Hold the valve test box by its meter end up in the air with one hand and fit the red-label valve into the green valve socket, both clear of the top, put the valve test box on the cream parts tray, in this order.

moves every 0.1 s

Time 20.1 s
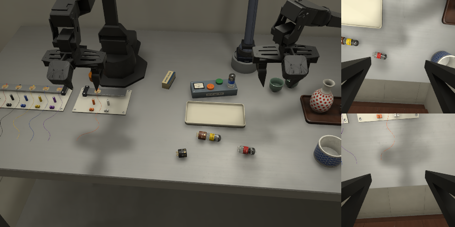C546 R440645418500600502600500491066 L567643417502600501599498490066

R500494499498500500500 L501488500499500503500
R505496499498501500500 L501492501500498502500
R512499499499504500500 L501498501502496501500
R525503499500508500500 L501505503506492500500
R539507501501511500500 L501513505510488499500
R549510502502513500500 L500519507514485498500
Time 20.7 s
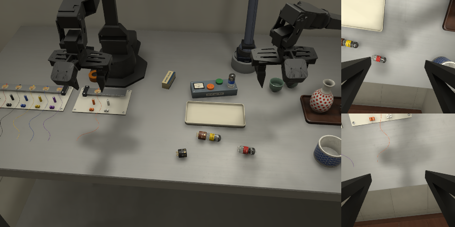C546 R445646418500600503598500482066 L566646419503600507600498496066

R555511504502515500500 L499520509516483498500
R557511507502517500500 L498519511516482499500
R557511510501517501500 L497517512517482499500
R556511513501518501500 L497514512517482499500
R555511515501518501500 L496511511517482498500
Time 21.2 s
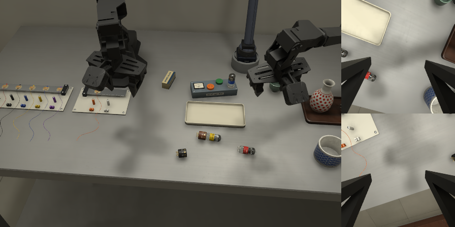C546 R466651421500600506591502458066 L565655424502596529598492520066

R555510518501518501500 L496509510517482498500
R555509520501518502500 L496506510517482497500
R555509523501517502500 L495503510517482497500
R554510525500517502500 L495501508517482497500
R551511526500517501500 L496499507517482497500
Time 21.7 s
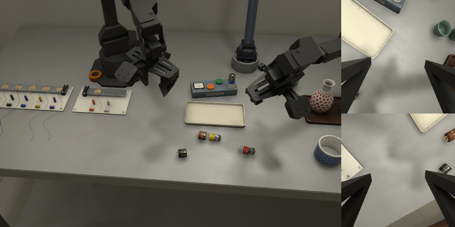C546 R488656429499600508576506436066 L563660428497586551589479541066

R550511528500518501500 L496497505517482497500
R549510530500518501500 L497494503518482496500
R548510533500518501500 L498491502518483495500
R548509535499518501500 L499489501518484495500
R547509537499518501500 L500486499518484495500
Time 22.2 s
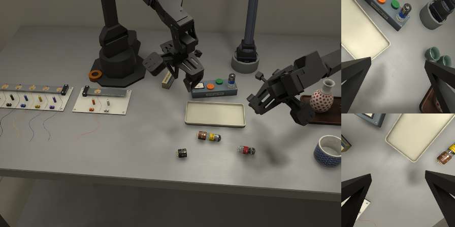C546 R507660440498600508555508417066 L562660430490572568575460553066

R547508537499517501500 L501484497518484495500
R547506537499517500500 L503482496519485495500
R547505537498518499500 L505479493519485494500
R547504539497519498500 L506477490520486494500
R545504541497518497500 L508475487519487494500
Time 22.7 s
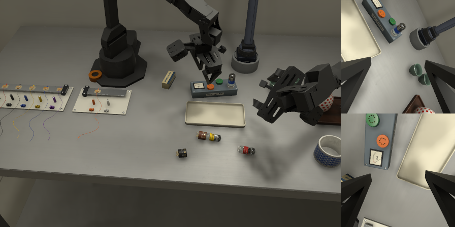C546 R523665455498600508530508405066 L562655429480555581557439555066

R541504542498517497500 L510475485519488494500
R535503537499515497500 L511475485516490496500
R528501529499511498500 L510477488512493498500
R521499519499507498500 L507481492508496499500
L504487496504498500500
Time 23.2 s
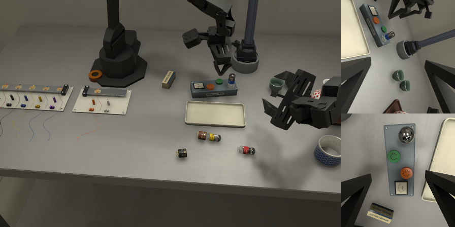C546 R535669469499600507511508401066 L566650424473539588545424547066

R509494503499502497500
R507493500
hold
R506495499498500498500
R507498497498500499500
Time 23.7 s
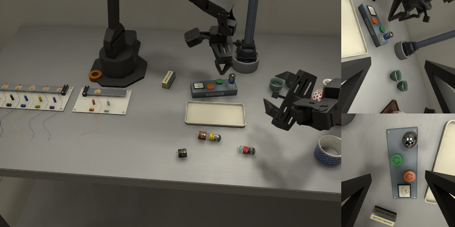C546 R536669470499600507510507401066 L566649424473537589544423546066

R506507497497500500500
R505517497497500501500
R504524498498499501500
R502530500499498501500
R501527501
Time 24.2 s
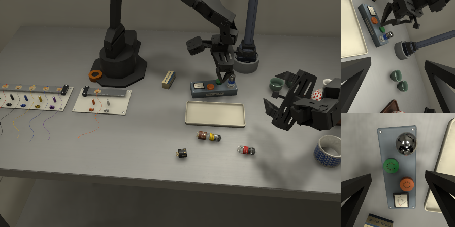C546 R536678469496600505510505401066 L566649424473537589544423546066

R502522502
R502514503
hold
hold
hold
R501498501
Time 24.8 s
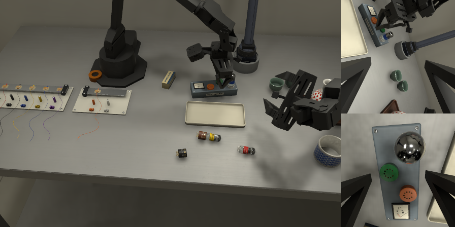C546 R537683469496600505510505401066 L566649424473537589544423546066

R501499500
R500501499500500499500
R499505499
R498510499
R499514500501499499500
R500517500
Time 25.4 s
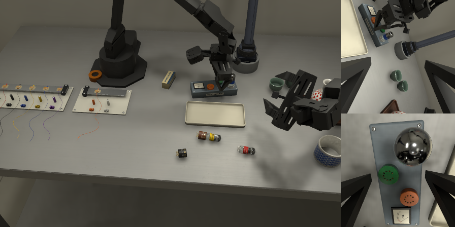C546 R536686469497600505511505401066 L566649424473537589544423546066

R501515501
R501511501
R501506500
hold
hold
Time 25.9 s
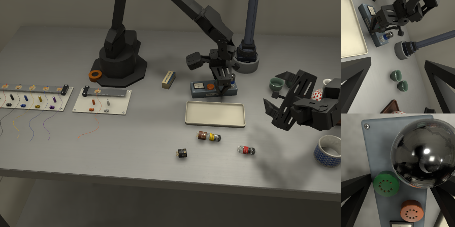C546 R536691470497600506511506401066 L566649424473537589544423546066

R501498500500499500460
R501498500500499500460
R501498500500499499460
R501498500499500499490
R501498500499500499490
R501498500499500499490
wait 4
R505486498499500497500 L501490499
R509475496498500495500 L500490499499500502490
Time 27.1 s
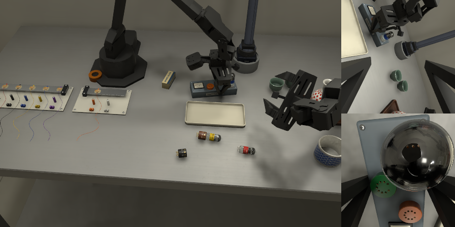C546 R536692470496600506511506401058 L566649424473537589544423546066

R509464493497499495500 L500490499500499502500
R509454489497496494500 L499491498500498502500
R508451482497491494500 L497490498501496502500
R506454475497486495500 L497488497502495501500
R504461468497482496500 L497485496503493501500
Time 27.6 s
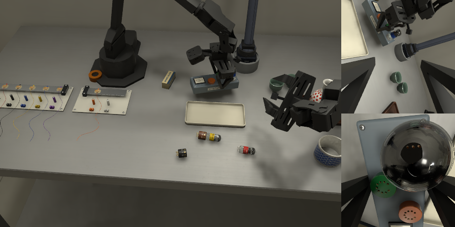C546 R536683467496600505520506402058 L565650423471536589542422545056

R503467466498480498500 L498482494503492501500
R502469466498478498500 L499481493504492501500
R502471468498477498500 L500479492504492501500
R502474470499477498500 L501479493504492500500
R502475471499476499500 L502479493504492500500
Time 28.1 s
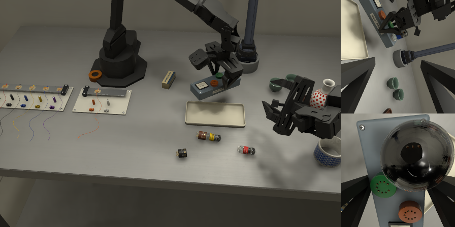C546 R535674456494600503550506414058 L564651421464530588535416542056

R503477473499477499500 L502479492504493500500
R503478475499477499500 L503479492504493500500
R504480477499477499500 L504480492505493500500
R505480479499476499500 L504481492505494500500
R506481481499476499500 L504480492505494500500
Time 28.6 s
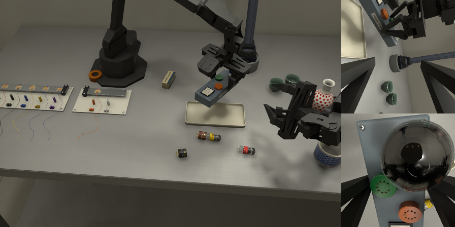C546 R535670448491600502576508436058 L564651419458524587527411537056

R506481482498476499500 L504481492505494500500
R507481483498476499500 L505483493505495500500
R508481484499476499500 L505483494506495500500
R510482487499476499500 L504486494506495499500
R511483489499476499500 L503491494507495498500
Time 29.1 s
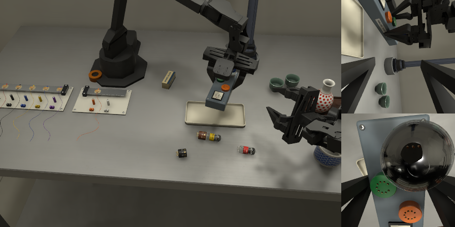C546 R536667444489599500592511463058 L565651416454518587521407530056

R513483491499476498500 L503493495507496498500
R514483493499476498500 L502495495508496498500
R515483494499475499500 L502497496508497498500
R516483496498475499500 L500498497508497498500
R517483498498475499500 L499500500508497498500
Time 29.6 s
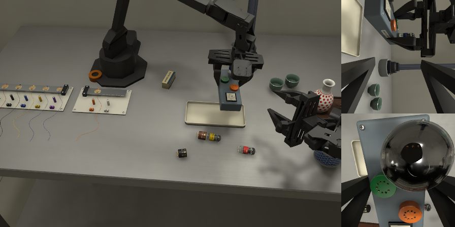C546 R540664441487599498599513500058 L566653415450510586514403520056

R518483500498475498500 L497500503508498498500
R519483502498475498500 L496501504508498497500
R520482503498475498500 L495502505508499497500
R520482504498476499500 L494503507508499497500
R520482505498477499500 L493503509508499498500
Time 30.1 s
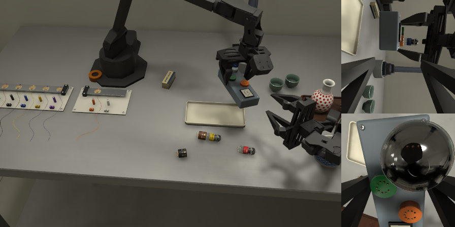C546 R545662442487599494593514534058 L565656416448504585509401509056

R517483505498481498500 L493502508507499498500
R514483503498486498500 L495499507
R510485501 L496496505503500500500
R508486499498496497500
R506487499 L498494502
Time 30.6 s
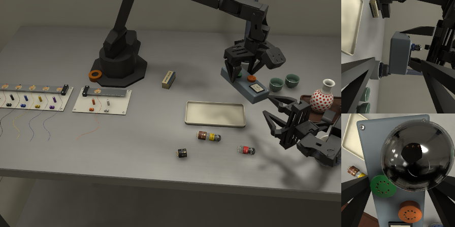C546 R548660443487599492585515550058 L564658418447500585506400503056

hold
L498493502
R504486499 L494490504498500504500
R504485499498500496500 L490486508497501506500
R503485498 L483481516496501508500
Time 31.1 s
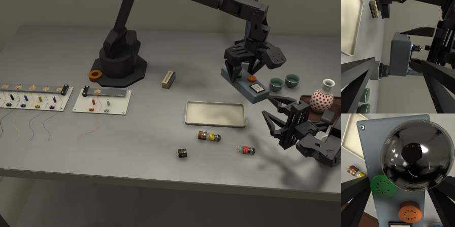C546 R548660443487599492585515550058 L563658418447499585507400503056

L478476524496501509500
R503484498 L475476531
L476476535
L479476533
L482477528498500505500
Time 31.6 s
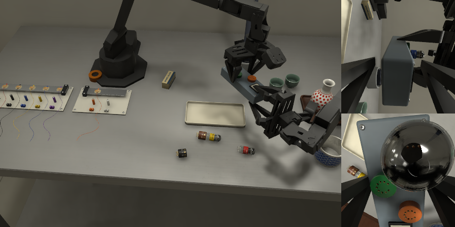C546 R548660444487599492585515550058 L555657428448498585511401504056

L487478521
L491478514498500504460
L495479508498500504460
L498479504498500504460
L499479503498500504460
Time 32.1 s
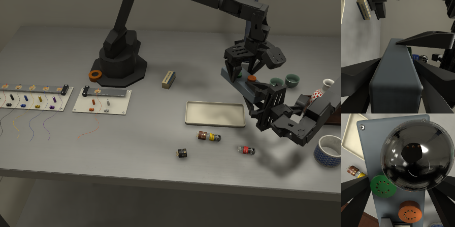C546 R548660444487599492585515550058 L551657433448498585511401504034

L500479503498500504466
hold
hold
hold
R502484497498500496510 L499478502
hold
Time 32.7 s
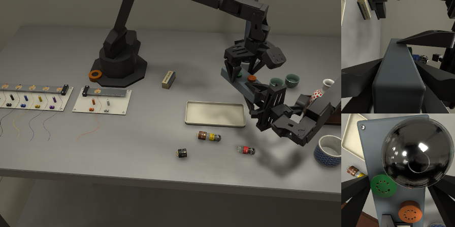C546 R549660444487599492585515550065 L551657433448498585511401504032

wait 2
R503483498 L499477502
R504480499498499496500 L500475502
R506474500 L500474502497501506500
R507466500498499497500
R507458500499499497475 L501474503
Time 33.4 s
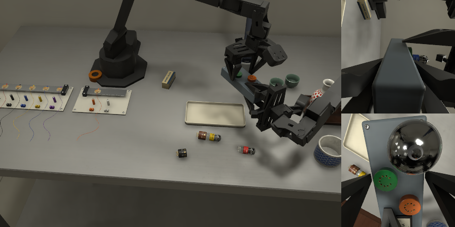C546 R549657443487599492585515550066 L551657434448498585511401504032

R506451498 L502473504497502505500
R502453491500497496500 L506472507497503504500
R497459481501493495500 L510471512497505503500
R489469466501490493500 L515469519496507502500
R480479451500487492500 L518466526496509502500
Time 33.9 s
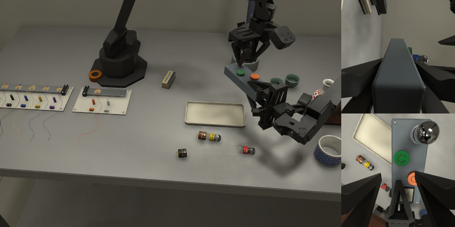C546 R549644440490599493581512557041 L554657436451500587509401505032

R476492441500486491500 L520463531495511502500
R476506436500485491500 L520460535495512502500
R478518437500484491500 L520456536494511502500
R481528441500483491500 L518452536493510502500
R487536447499481492500 L515449533492509504500
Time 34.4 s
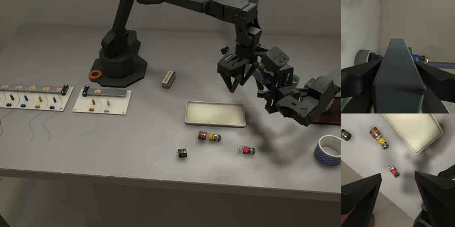C546 R541649417502600494567503575041 L562650447464505593506401508032

R494539454498481491500 L511447529490506505500
R504543463497480492500 L507444522489503508500
R513547473497479492500 L504439514488500511500
R521548484497479493500 L501436505488497513500
R527546496497479493500 L499435497489495514500
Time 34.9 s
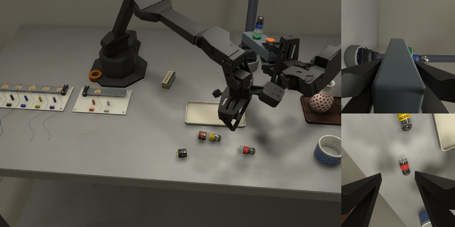C546 R542668403513599494542500591041 L564636454467515593511403520032

R528538502497482494500 L497438493491494514500
R526527506497485496500 L499446493493494513500
R521516507498490497500 L500455494495495511500
hold
R508498502499497498500 L502469499497498507500
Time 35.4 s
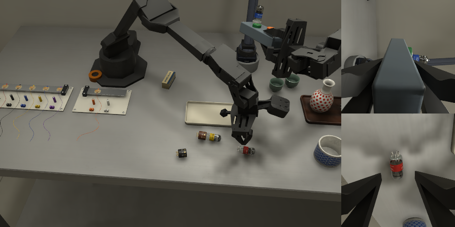C546 R549681404518598495525500597041 L562626451461519590518406527032

R504495500
hold
R505493499498499498500
R508492497497499497500 L504473501
R512495495497498497500
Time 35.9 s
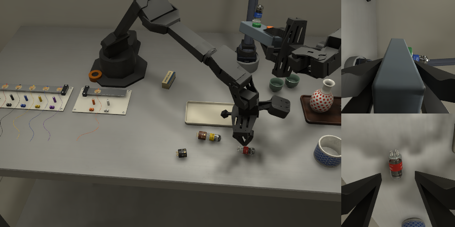C546 R550682403518598495524500597041 L562626451460519590518406528032

R515501494497497497500
R518506494497496497500
R519509494
R517510495
R515509496
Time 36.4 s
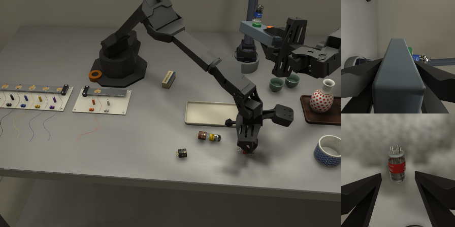C546 R553689402519598495522501598041 L562625451460519590518406528032

R513506497497498497500
R511501497
R510497497497498497460
R509493498498499497500
hold
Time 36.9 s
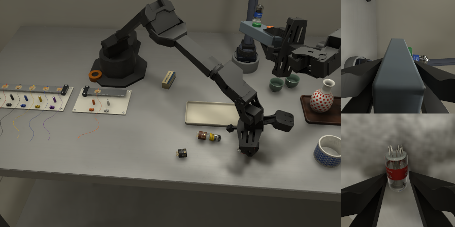C546 R555693401519598495521501598023 L562625451460519590518406528031

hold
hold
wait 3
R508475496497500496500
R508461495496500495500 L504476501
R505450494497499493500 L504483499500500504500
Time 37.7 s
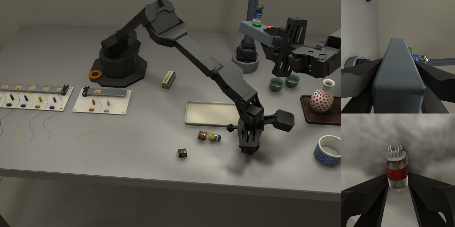C546 R555693401519598495521501598021 L562625451460519590518406528031

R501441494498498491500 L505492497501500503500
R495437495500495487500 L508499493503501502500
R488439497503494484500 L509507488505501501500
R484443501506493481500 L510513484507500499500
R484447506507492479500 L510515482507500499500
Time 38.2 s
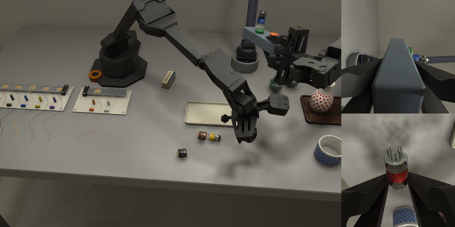C546 R553680403531595503513493599021 L564629449462516591517404524031

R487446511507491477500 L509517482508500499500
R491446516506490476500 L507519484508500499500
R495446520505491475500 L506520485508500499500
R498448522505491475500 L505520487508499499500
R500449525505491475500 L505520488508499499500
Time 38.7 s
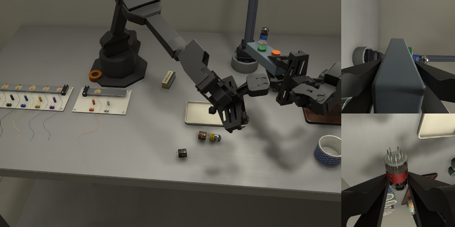C546 R549665410557579521493479598021 L567642442463509592511402514031

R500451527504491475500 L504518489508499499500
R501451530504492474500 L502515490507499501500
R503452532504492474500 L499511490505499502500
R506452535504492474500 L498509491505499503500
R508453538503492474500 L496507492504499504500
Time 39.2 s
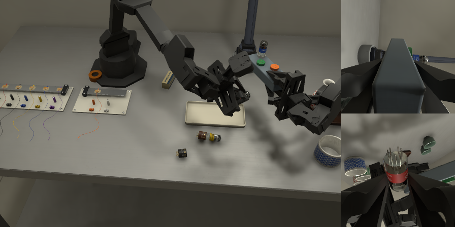C546 R550655421574559534476477594021 L567652440463503593507400506031

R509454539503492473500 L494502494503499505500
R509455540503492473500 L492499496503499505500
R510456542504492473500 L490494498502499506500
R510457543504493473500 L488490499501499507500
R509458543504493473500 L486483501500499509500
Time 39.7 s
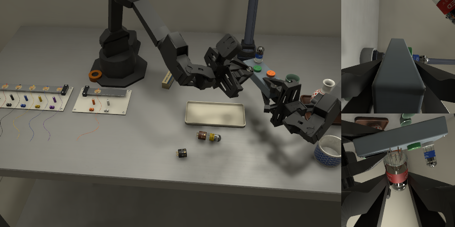C546 R553643437585527546458482589021 L565657438461498592509400501031

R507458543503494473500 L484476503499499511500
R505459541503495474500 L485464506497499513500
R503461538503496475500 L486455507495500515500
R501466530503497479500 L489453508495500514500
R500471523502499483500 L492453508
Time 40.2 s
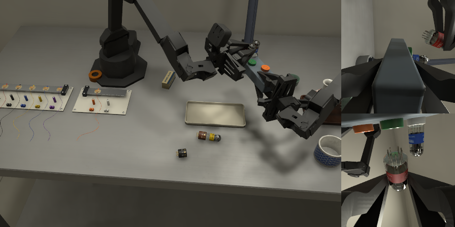C546 R555634449586500551449491586021 L560652440461495592517402502031

L495458506496500510500
R499481509
hold
L499471502497500507500
R499486505498499496500 L499472502
R500490505500500494500 L500475502497500506500
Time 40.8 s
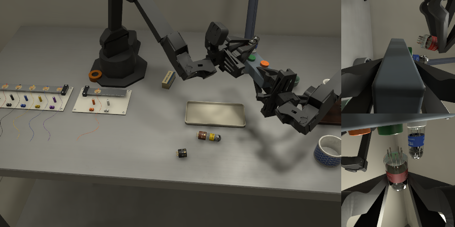C546 R555632452586493551449492586021 L559649441461495592520402503031

R502493504502500492500 L501478502498500505500
R505495505504501489500 L501480501
R508498505506502486500
R509498506506503486500 L502481501
R509497506505503488500 L502481501498501504500
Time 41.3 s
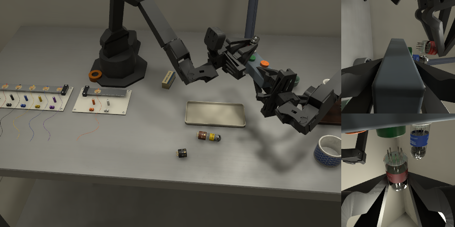C546 R557632453585480548450495586021 L559649441461495592521402504031

R508496504503502491500
R507494502500501494500
R505494501
hold
hold
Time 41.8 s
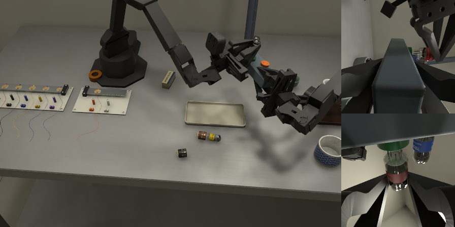C546 R559633454585473546451495587021 L559649441462495592521402504031

hold
R501489503
R500489504497500497500 L501481500
R500493505497500498500
R501497504497500499500
R500500503498500500500 L501480501499501505500
R500501502 L502478501
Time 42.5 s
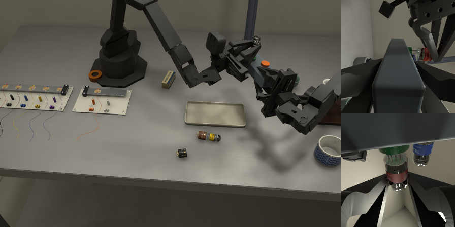C546 R559634454585475546452496587021 L560649441462495593521402504031

R500501501 L502477501499501506500
R500501501500500500500 L502476501
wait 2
R500497501499501499500 L502476501
R501494502 L502477501499501506500
R502492503498501498500 L502478501
R502491503 L501478501498501505500
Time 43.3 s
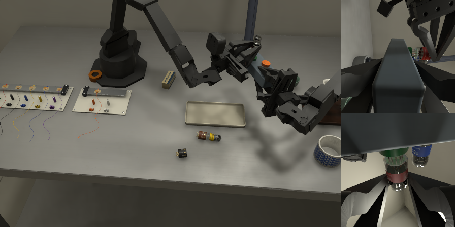C546 R560634454585474545452496588021 L560649441463495593521402503031

R501491503498501498500
R500491502 L500477501
R499492501 L501476501499500506500
R499492501498501499500 L501475501
hold
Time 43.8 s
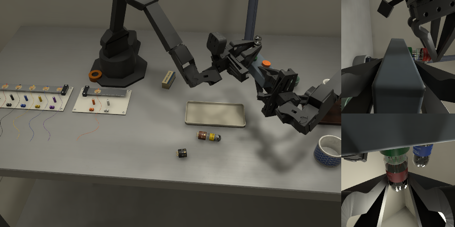C546 R560634454586475545453496588021 L560649441463496593521402503031

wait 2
R499498501 L502474502499501507500
R499505501497500500500 L503472503499502507500
R499512501496501501500 L503469505499503508500
R498519501495501502500 L503466506500503509500
R497527500495502504500 L503462507500504510500
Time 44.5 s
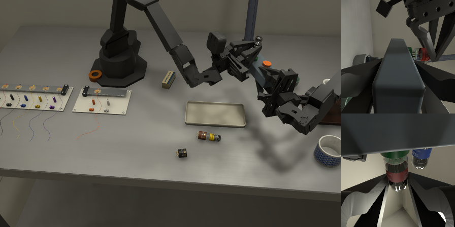C546 R561635454586475545454501589021 L561649441464496593520402504032

R497533499496502506500 L503458508501504511500
R496539497497503507500 L503455510501505512500
R495542495498503509500 L503452511
R495542493 L503451511502505513500
R494540491500503510500 L503450512
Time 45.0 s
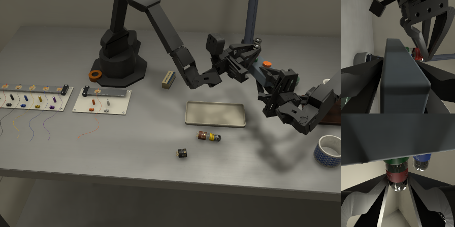C546 R561638456586476546455506589021 L561650442466497594519402504033

R493538490501503510500 L503449512502505514500
L503449512
R492537489
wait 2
R496532489501505511500 L505452512502505513500
R500526490500506512500 L505456512501506512500
R501518492499505510500 L505459510501505511500
